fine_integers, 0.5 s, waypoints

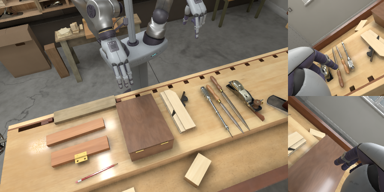R 511 -313 1122, 0 0 -100, 99 -13 0, 106, tips 16 -12 136, 28 115 137, 6 116 138, -18 116 134. L 454 95 1147, 0 0 -100, -99 13 0, 71, tips 17 12 136, 28 -114 137, 5 -36 99, -11 -32 92. Camera 1046 -502 1674, -55 28 -79, 52 85 -5
51102,-31311,112211,-23592,-20745,-2,10560,1639,-1214,13573,2838,11469,13733,550,11575,13786,-1762,11577,13388,45399,9475,114658,20742,-23592,2,7089,1656,1240,13565,2827,-11358,13732,550,-3639,9860,-1091,-3180,9193

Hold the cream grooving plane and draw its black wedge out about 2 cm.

55346,-27869,111366,-21541,-24197,-22,9121,1661,368,13876,2786,10454,13927,550,10903,13784,-1753,10976,13392,48728,6803,113530,22123,-21850,570,3974,1677,-893,13696,2604,-8989,13845,550,-3602,9836,-1099,-3088,8789
